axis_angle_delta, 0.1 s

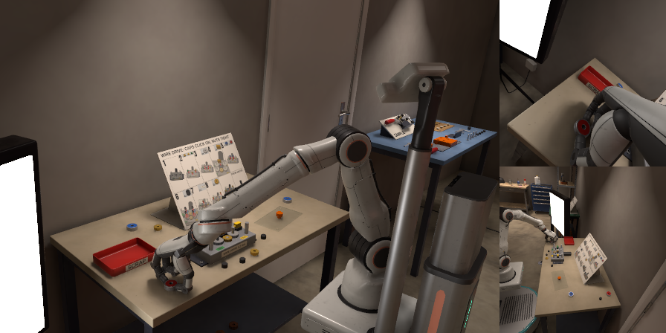R 490 424 -1, 0 0 -100, 100 0 0, 17, tips 24 39 154, 24 94 155, 9 62 100, -14 57 89, -30 57 80. Base. Camera -326 1218 794, 55 -77 -34, -80 -60 6

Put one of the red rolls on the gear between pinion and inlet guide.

position: 0.1 -0.2 2.0; rotation: -0.06 0.04 1.00 1.0; gripper: 0.3; thumb: 0.1 0.9 -0.3; index: 0.1 -0.9 -0.3; middle: 0.0 0.0 -0.4; ring: -0.1 0.0 -0.4; little: 0.0 0.1 -0.3
